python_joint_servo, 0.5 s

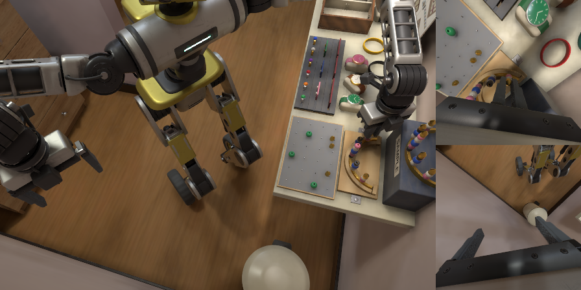R joints 36 115 -8 120 -56 104 -155, 252 -392 271, 0 0 -100, 0 100 0, 110. L joints 104 53 -111 94 -83 79 -161, 476 284 69, 1 0 -100, 35 94 0, 12. Torso joints 354. Base. Camera 627 -238 812, -43 20 -88, 56 82 -9
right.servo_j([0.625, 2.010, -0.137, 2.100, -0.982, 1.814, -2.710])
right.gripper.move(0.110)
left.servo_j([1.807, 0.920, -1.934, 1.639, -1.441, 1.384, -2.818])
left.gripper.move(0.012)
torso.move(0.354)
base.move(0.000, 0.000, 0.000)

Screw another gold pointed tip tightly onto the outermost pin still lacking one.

left.servo_j([1.806, 0.914, -1.934, 1.630, -1.435, 1.391, -2.822])
left.gripper.move(0.027)
